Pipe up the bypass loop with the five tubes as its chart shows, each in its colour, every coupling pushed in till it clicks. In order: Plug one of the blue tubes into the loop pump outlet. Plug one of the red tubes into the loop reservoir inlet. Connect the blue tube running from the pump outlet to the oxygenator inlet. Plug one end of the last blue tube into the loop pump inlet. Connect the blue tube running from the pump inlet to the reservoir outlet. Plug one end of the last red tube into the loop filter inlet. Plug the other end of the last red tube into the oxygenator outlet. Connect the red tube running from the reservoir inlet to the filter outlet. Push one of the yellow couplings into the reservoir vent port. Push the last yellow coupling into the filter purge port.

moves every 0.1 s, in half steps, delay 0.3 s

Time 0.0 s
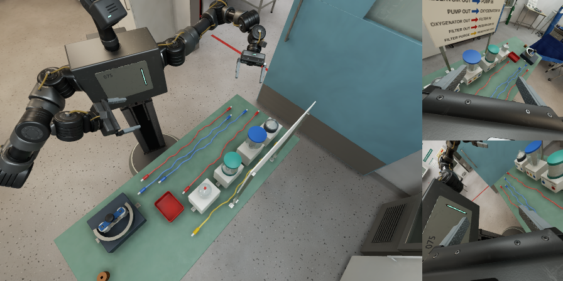C560 R432658369561549563549540422110e342663308 L556667430485550415401490512110e521645537

hold
R500496500 L500494500
R500482500e500482500 L500482500e500482500
R500464500e500464500 L500466500e500466500
R498448501e500450500 L500450500e500452500
R498446501e502448499 L498444501e502452499
R498446501e502448499 L498444501e500450500
R500450500e502452499 L499450498e500452500
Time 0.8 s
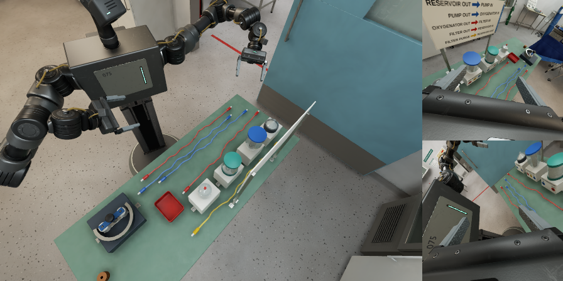C560 R432653369561549563549540422110e342657308 L556662430485550415401490512110e521640537

R500460500e500460500 L500460500e500458500
R500458500e500458500 L500458500e500458500
R500458500e500458500 L500458500e500456500
R500464500e498462501 L500464500e500458500
Re498478501 Le499474503
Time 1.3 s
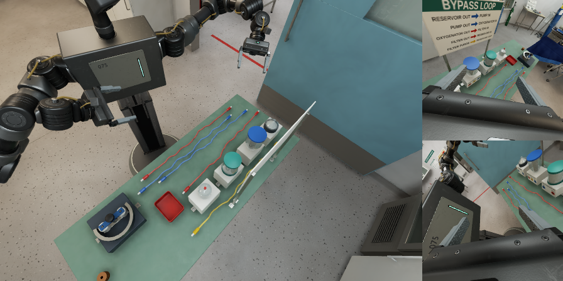C560 R431642369561549563549540422110e342648308 L556651430485550415401490512110e522631537

hold
hold
hold
hold
hold
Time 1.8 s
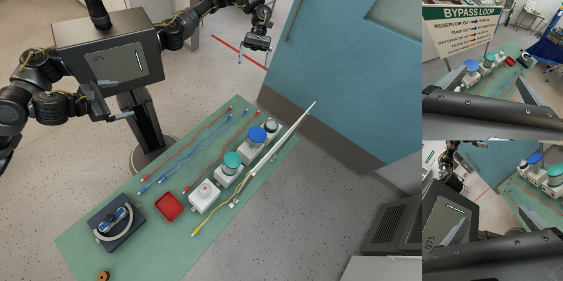C560 R432637369561549563549540422110e342642308 L556646430485550415401490512110e521624537

B504500505
B516500519
B532501539
L506502494 B546502555
R515504486 L513506490 B551503560
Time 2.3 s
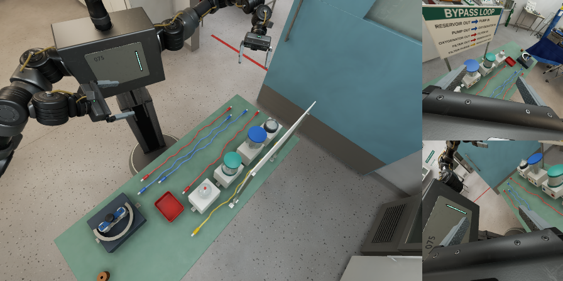C560 R433637368560549564550540423110e345642305 L556645432487550414401491510110e521624538

B548502555
B536501541
L492496510 B520501523
R482494514
L484492509
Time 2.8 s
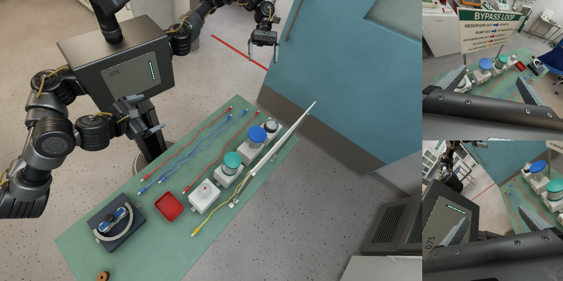C560 R460638355547548574562541433110e379642282 L570646439501551414401490493110e515624540

hold
hold
hold
hold
hold
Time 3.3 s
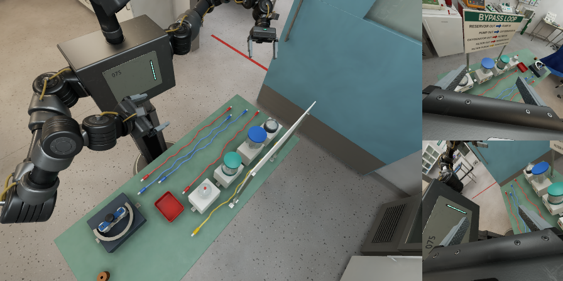C560 R461637356546549574564540434110e388642277 L569645443504550413401491490110e514624540

hold
hold
hold
hold
E496498
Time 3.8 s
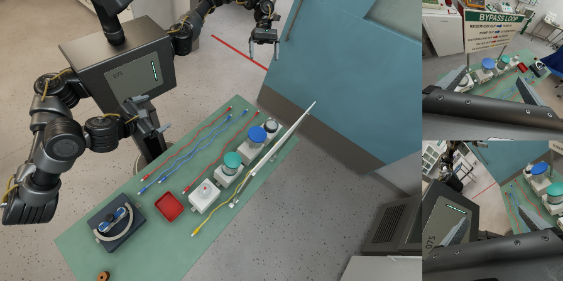C560 R462637356546549574564540435110e388642277 L570646443504550414401490490110e514624540

E477491
E450479
E427470
E422468
E441476
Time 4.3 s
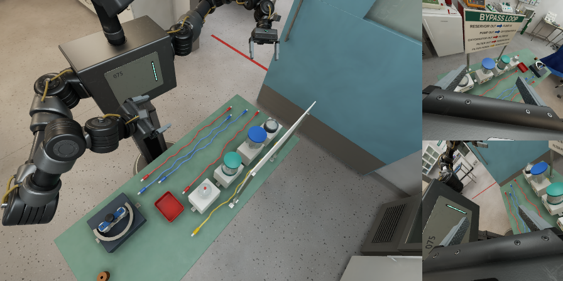C560 R462637355546549574564540435110e388642277 L570646442504550414401490490110e514624540

hold
hold
hold
hold
hold
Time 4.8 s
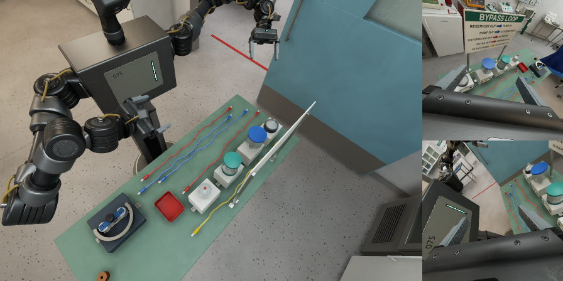C560 R462637355546549574564540435110e388642277 L570646442504550414401490490110e514624540

hold
R495514483500502497460 L509516486503506500460
R487530463500504497460 L521534473507512499460
R480554434500506494460 L536558453511520498460
R477568415500508492460 L547572438514524498460
R473578403500510489460 L551582429517528498464
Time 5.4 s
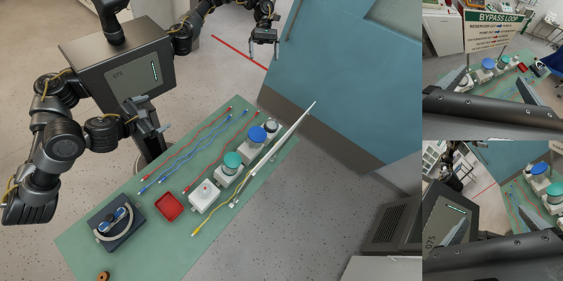C560 R462638354547548574564539434110e384644277 L571647441502551414401490492099e517623538

R470578400499512490466 L556586427519530497500
R469574398498514489500 L555588430517530495500
R467572400496516490500 L557590434516528494500
R468568397496520490500 L551596440516522494500
R465564394496524493500 L546600447517514492500
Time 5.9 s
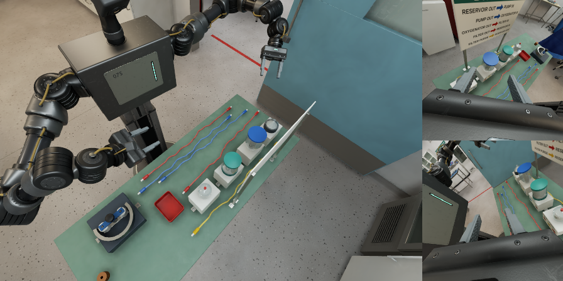C560 R457652336554545571562535430045e365654279 L581662429487560421401492510070e538624524

R462560388495528491500 L537606466517498492500
R461554386493532493500 L525602488516482494500
R458546384492536494500 L508588517512466495500
R457538385493540495500 L491564535506460495500
R457532388492544497500 L482542546502456496500
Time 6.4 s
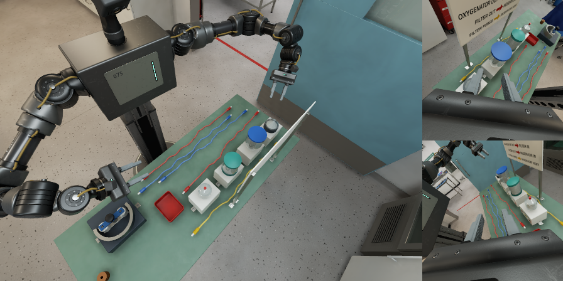C560 R448670309570542558550528418040e338658287 L593688415480571432403494522041e557639501

R459528391492544497500 L477532549500454497500
R462524394492544500500 L477526549499454499500e452446555
R463524395492544500500 L475526550497456500500
R467528405491544502500 L477526549497456500500
R470532417491544505500 L475528553500456500500
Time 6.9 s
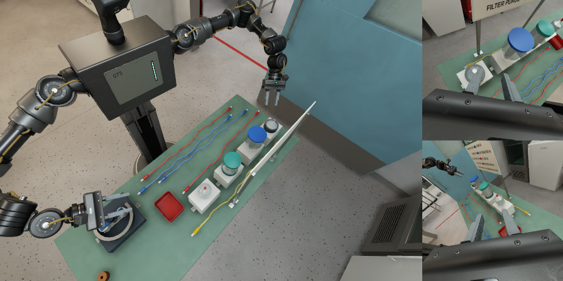C560 R438678282586542529522521405040e322655294 L591702423504574433401496490041e547628515

R475538431491544508500 L474528548500456500500
R478544441491544511500 L473530547500458500500
R485554457492542512500 L474532543501458499500
R490558468492540515500 L474534540501458499500
R495564483495540518500 L472536537501456499500
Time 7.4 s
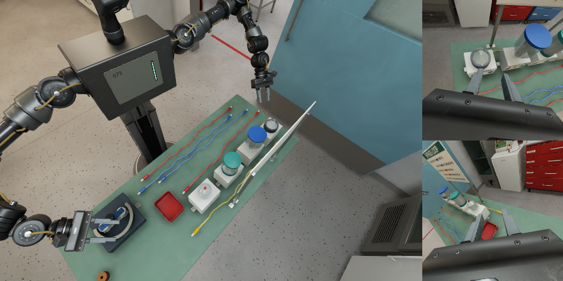C560 R431685262589546495487515402040e315651299 L585708434527574438410496456041e539621522

R502568496495538521500 L469538534501456501500
R508576512500538524500 L468540530501456501500
R510578520502534526500 L469540526501458501500
R513566523502530523500 L466542523504458502500
R510552520502522517500 L467544520504456502500
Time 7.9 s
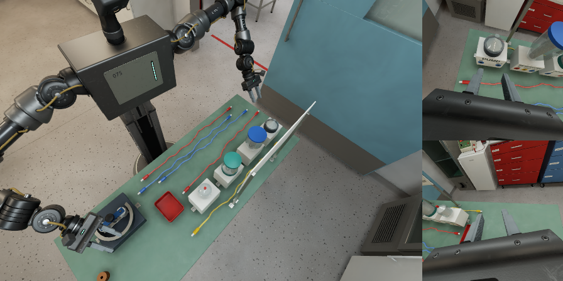C560 R429698257577555469458507409040e316655299 L579715443545574451428497430041e538620523

R507530513501512510500 L464546517503456503500
L461548514503458503500
L460548510503458503500
L459550505503458503500
L459552502503456503500
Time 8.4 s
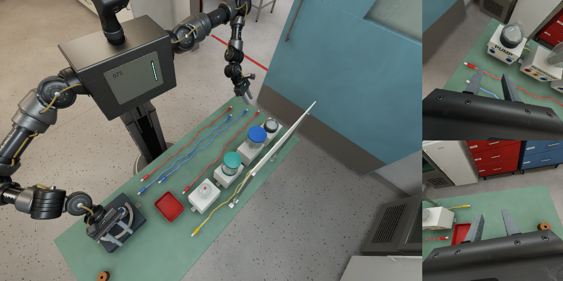C560 R432712261559567455439500420040e326666296 L571726448559576472460498408041e545631517

L457554501503456506500
L457552501501456504500
L456552502501458504500
L456550502501458504500
L455552501501458504500
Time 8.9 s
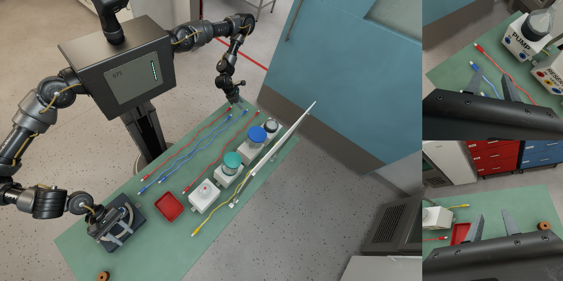C560 R432712261559567455440500420040e326666296 L561738449562579495493499400041e553650506

L455552501500458506500
L457550501500460506500
L465540500500466506500
L475528499500474503500
L486516499
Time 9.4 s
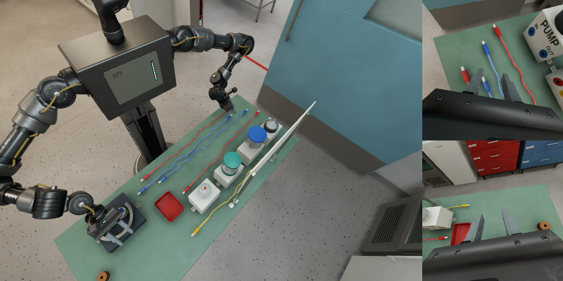C560 R432712261559567455440500420040e326666296 L551750449557581515527499404041e553670494

L493508501500494500500
hold
hold
hold
L500516500
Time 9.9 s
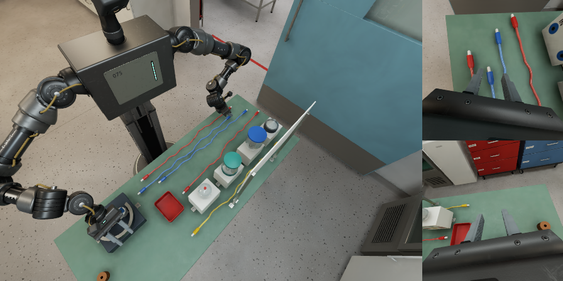C560 R432712261559567455440500420040e326666296 L546756450552582524541500409041e551677491

L500532500
L500548500
L501550501500502500500
L501548501
L500540503
L499524501
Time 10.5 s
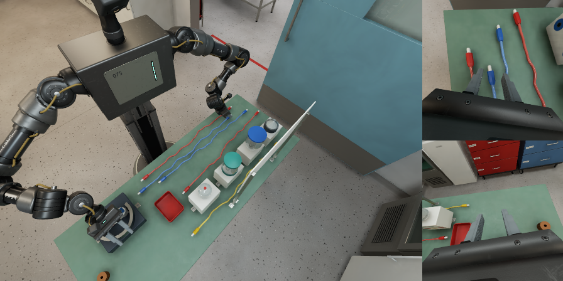C560 R432712261559567455440500420040e326666296 L546762450552582524541500409041e548682490

hold
hold
L500500500500500500460
L500500500
hold
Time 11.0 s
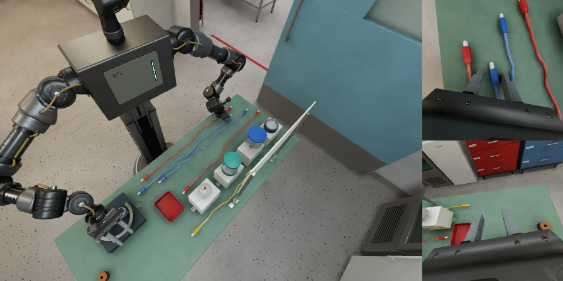C560 R432712261559567455440500420040e326666296 L546768450552582523541500409041e545686490

hold
hold
hold
hold
hold
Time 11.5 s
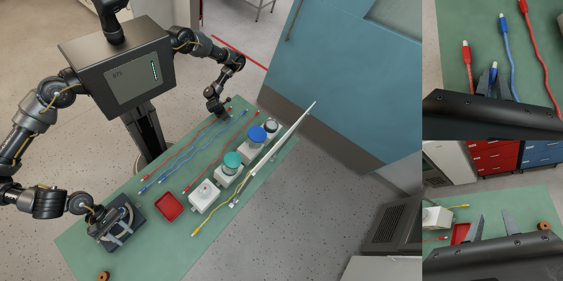C560 R432712261559567455440500420040e326666296 L546768450552582523541500409017e545686490

L501478499e519480494
L503456497500504500500
L510438491501514499500
L516438485501526499500
L523450481500536497500
L525466480500542497500
L526480478500542497500
L528486477501542499500
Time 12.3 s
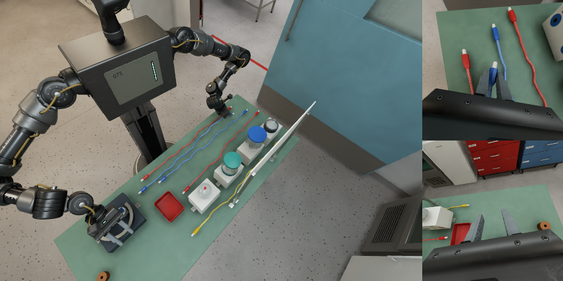C560 R432712261559567455440500420040e326667296 L548759448555581520533500406017e551677490

L529490476500542500500
L529492476500542500500
L532494476500542500500e494466532
L535498476500542500500e493468534
L538500476499544501500
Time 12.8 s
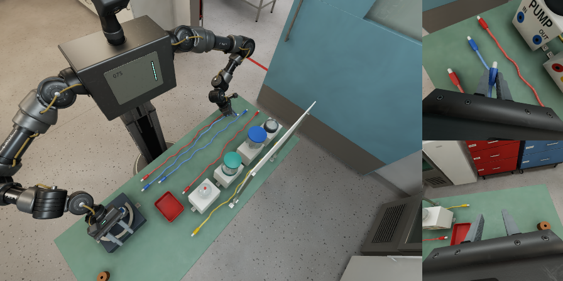C560 R432712261559567455440500420040e326667296 L555753442559581498497500400017e555663496

L539502475499542501500
L539504475501542501500
L541506473501542501500
L542508472501542501500
L542510472500542503500
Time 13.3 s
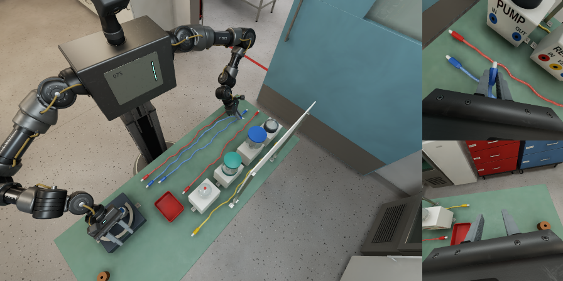C560 R432712261559567455440500420040e327667296 L563753437555581479464500407017e554656501

L547518468500534503500
L548526467501528501500
L544530462
L537524466
L522514477
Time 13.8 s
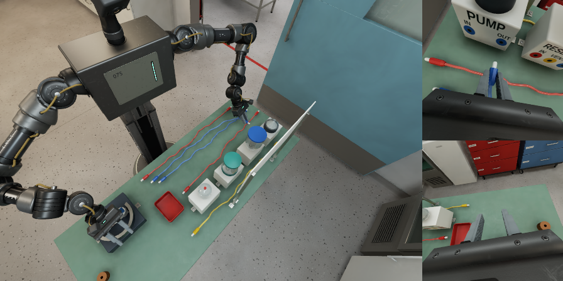C560 R432712261559567455440500420040e327667296 L572756431545582464438500422017e554653502

L510504491500500500500
L501500499
hold
hold
hold
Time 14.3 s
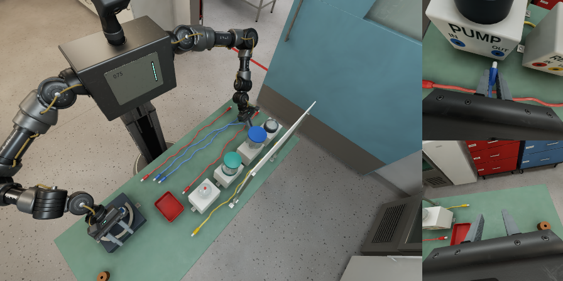C560 R432712261559567455440500420040e327667296 L580761424542582462433500426017e556657497

L507498493500502500500
L512496486
L515496484499502501500
L513498485
L513500488
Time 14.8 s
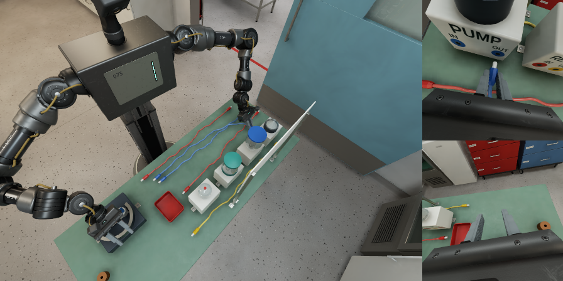C560 R432712261559567455440500420040e327667296 L580760424542582461432500426017e557657496

L516498485
L522498477497500500500
L531498469493500504500
L535496468484500509500
L532496470481498512500
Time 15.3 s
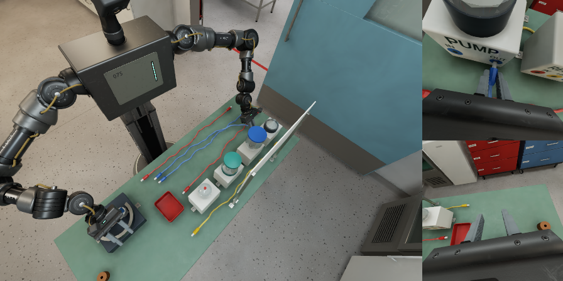C560 R432712261559567455440500420040e327667296 L584760420541582461432499427017e557658494

L534498472490498495500
R506504495 L532498470502496482500
R505504493 L530498473499498490500
L525496477488498508500
L518496484491498505500
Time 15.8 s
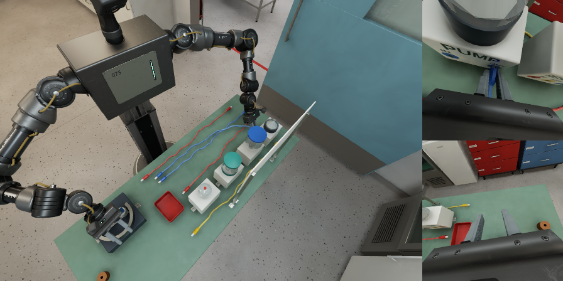C560 R431712262560566455440500420040e327667295 L586761418536582456431492428017e558659493

L510496491503496492500
L504496496509498483500
R504504496 L500496500509498486500
R503502497 L500496500
L499496499502500496500
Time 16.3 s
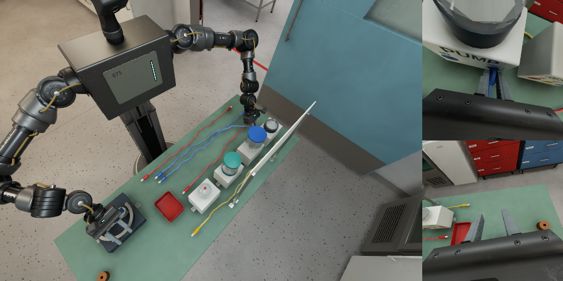C560 R431712262559567455440500420040e326666296 L586761418537583458432494427017e558658493

R501500501 L500496500
R501500501
hold
L500496500499500499516
hold
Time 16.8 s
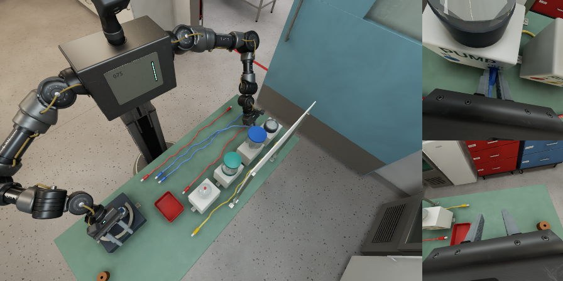C560 R432712261559567455439500421040e326667296 L586761418541583461432500427017e558659493

L501496499
hold
R497500500 L497490500
L491472505
L481450518501494501500
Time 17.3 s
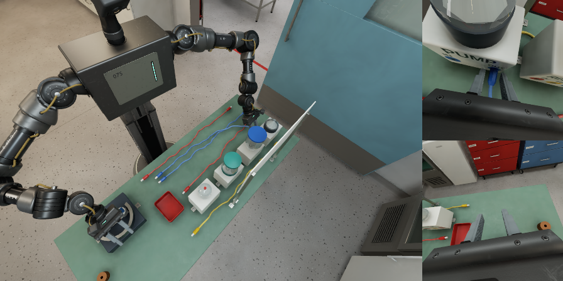C560 R432712261559567455440500420040e327667295 L586760418541582461432500427033e558659493

L469438534500486503500
L464446544500476506500
L464472547500466506500
L468494545500460506500
L468506545498458504500
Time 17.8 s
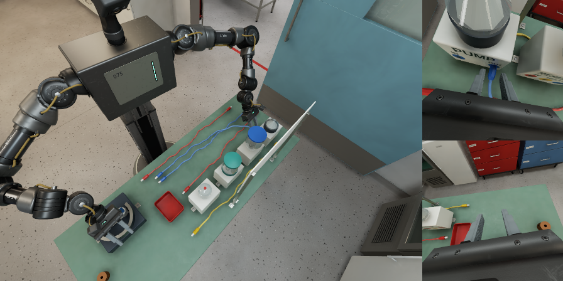C560 R432712261559567455440500420040e326667296 L582751422543583463436499423033e556651500

L468508545497458503500
R500500500 L463508545499458501500
L457508545497458500500
L454508545496460498500e500510494
L453510546494460497500e500512494
